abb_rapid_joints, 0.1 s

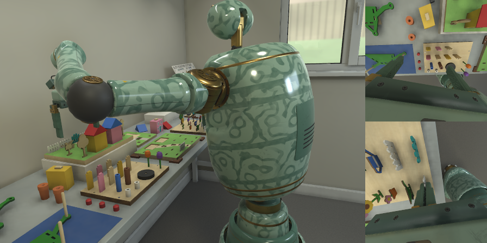R joints 105 64 -109 118 109 -89 -24, 442 -301 21, 0 0 -100, -97 -26 0, 3. L joints 131 84 -100 113 149 -134 79, 404 439 207, 0 0 -100, 0 -100 0, 110. Torso joints 244. Base. Camera -338 862 420, 61 -75 -25, -79 -62 -5
T_ROB_R: MoveAbsJ [105.1,64.0,-109.0,117.8,109.4,-89.2,-24.2], vmax, fine, tool0;
T_ROB_R: g_MoveTo 2.6;
T_ROB_L: MoveAbsJ [130.7,84.4,-100.1,112.7,149.5,-134.1,79.1], vmax, fine, tool0;
T_ROB_L: g_MoveTo 110.0;
Set_torso [244.0];
Set_base [0.0,0.0,0.0];

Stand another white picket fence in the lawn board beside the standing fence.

T_ROB_R: MoveAbsJ [105.7,64.2,-108.9,118.2,110.2,-89.9,-23.8], vmax, fine, tool0;
T_ROB_R: g_MoveTo 0.0;
